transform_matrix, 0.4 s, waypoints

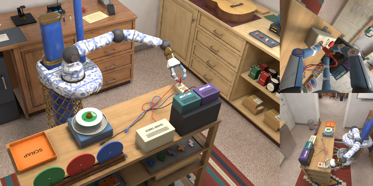R 518 528 87, 75 -12 -65, 65 -7 76, 37, tips 0 -26 147, 23 13 146, -23 13 147. Base. Camera 1575 -841 1385, -55 53 -64, 66 75 5
matrix: 0.132 0.646 0.752 0.518 0.991 -0.065 -0.118 0.528 -0.027 0.760 -0.649 0.087; gripper: 0.037; thumb: 0.000 -0.026 0.147; index: 0.023 0.013 0.146; middle: -0.023 0.013 0.147
base: 0.000 0.000 0.000

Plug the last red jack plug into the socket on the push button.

matrix: 0.157 0.739 0.654 0.520 0.988 -0.114 -0.108 0.527 -0.005 0.663 -0.748 0.100
